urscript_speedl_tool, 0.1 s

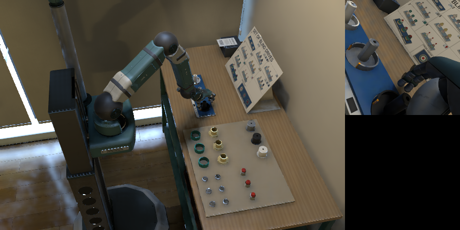R 160 1393 1413, 11 99 9, 77 -14 63, 64, tips 16 8 125, 24 86 126, 6 87 125. Base. Camera 1434, -1 72 69, 100 1 0

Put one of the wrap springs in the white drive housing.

speedl(in_tool([0.005, 0.009, -0.099, 0.41, 0.02, -0.04]), a=5)
rq_move(85)
set_thumb([0.000, 0.000, 0.000])
set_index([0.000, 0.000, 0.000])
set_middle([0.000, 0.000, 0.000])
set_base([0.000, 0.000, 0.00])
